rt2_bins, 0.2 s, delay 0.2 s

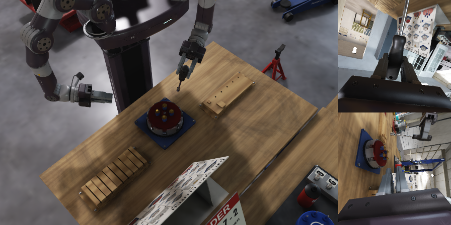R 231 -281 1038, 57 80 -20, 12 16 98, 12. L 376 -11 1150, 52 -81 -26, 79 57 -21, 33. Base. Camera 1092 -546 2173, -48 31 -82, 57 82 -2

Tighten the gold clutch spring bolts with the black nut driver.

0 128 128 128 128 128 128 222 121 115 127 121 117 86 193 128 128 128
